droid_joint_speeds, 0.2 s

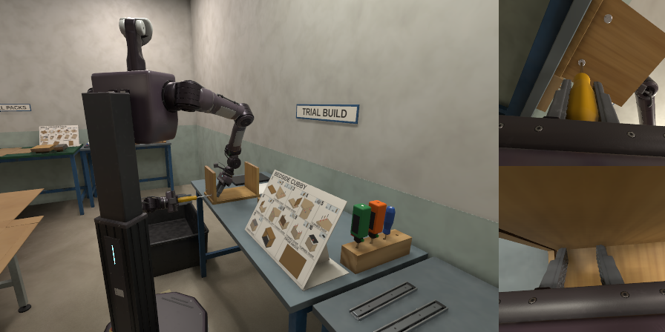R joints 75 26 -127 67 -44 35 2, 424 -142 44, -38 38 -85, 71 70 0, 36. L joints 13 18 -112 56 72 17 -11, 315 -31 39, 71 -71 1, 29 30 91, 27. Torso joints 879. Base. Camera -808 -802 556, 91 34 -24, 35 -94 0

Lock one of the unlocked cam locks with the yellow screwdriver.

[-0.01, -0.01, 0.00, -0.02, 0.01, 0.01, 0.00, 0.67, 0.02, -0.01, -0.05, -0.01, 0.01, -0.05, -1.20, 1.00, 0.004, 0.000, 0.000, 0.00]
